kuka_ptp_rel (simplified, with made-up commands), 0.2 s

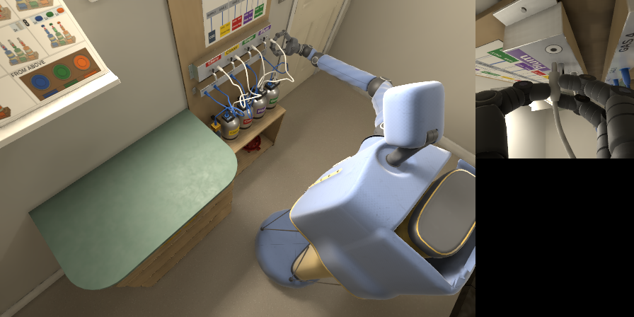R joints 42 60 -48 69 13 59 -80, 948 -531 1028, 53 79 31, -10 42 -90, 7, tips 0 -16 158, 15 14 161, -15 12 160. Torso joints 641. Base. Camera 135 553 1950, 33 -35 -88, -67 -74 5

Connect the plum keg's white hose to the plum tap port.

PTP_REL {A1 0.15, A2 -0.13, A3 -0.11, A4 -0.15, A5 -0.07, A6 0.01, A7 -0.07}
GRIP(0.0)
